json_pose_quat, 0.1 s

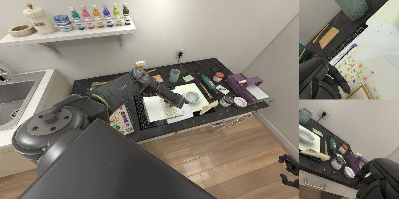R 379 -380 234, 28 9 -96, 91 28 30, 22, tips 14 15 90, 14 63 92, 6 37 62, -8 34 55, -18 33 50. L 567 127 24, 0 0 -100, -69 -72 0, 7, tips 15 -26 90, 15 -53 91, 5 -37 58, -8 -34 51, -18 -33 47. Base. Head 31 54. Camera 116 36 694, 49 30 -81, 52 -85 0
{"right": {"position": [0.379, -0.380, 0.234], "rotation": [0.088, 0.588, 0.795, 0.121], "gripper": 0.022, "thumb": [0.014, 0.015, 0.090], "index": [0.014, 0.063, 0.092], "middle": [0.006, 0.037, 0.062], "ring": [-0.008, 0.034, 0.055], "little": [-0.018, 0.033, 0.050]}, "left": {"position": [0.567, 0.127, 0.024], "rotation": [0.001, -0.928, 0.373, -0.002], "gripper": 0.007, "thumb": [0.015, -0.026, 0.090], "index": [0.015, -0.053, 0.091], "middle": [0.005, -0.037, 0.058], "ring": [-0.008, -0.034, 0.051], "little": [-0.018, -0.033, 0.047]}, "base": [0.000, 0.000, 0.000], "head": [0.549, 0.950]}

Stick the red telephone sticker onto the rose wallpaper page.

{"right": {"position": [0.378, -0.379, 0.234], "gripper": 0.023}, "left": {"position": [0.568, 0.128, 0.066], "rotation": [0.001, -0.928, 0.372, -0.001], "gripper": 0.011, "thumb": [0.015, -0.022, 0.091], "index": [0.015, -0.057, 0.091], "middle": [0.005, -0.037, 0.061], "ring": [-0.008, -0.034, 0.053]}, "head": [0.548, 0.949]}
